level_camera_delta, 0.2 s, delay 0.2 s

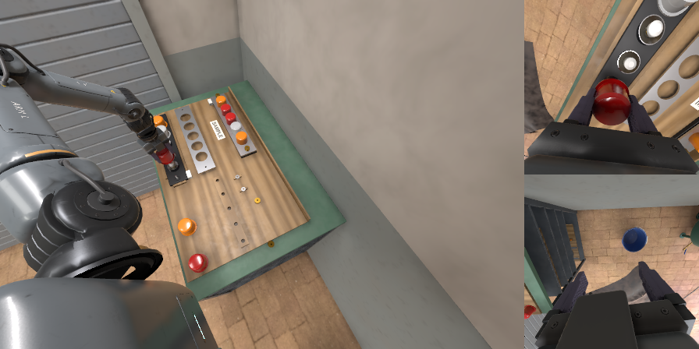R 358 565 -228, 0 100 0, 57 0 -82, 94. L -423 710 490, 1 100 0, 66 0 75, 56. Base. Head 55 61. Camera 831, 0 87 48, 100 0 0

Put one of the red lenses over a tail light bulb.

R500500500 L461500584501523500494 B500500500
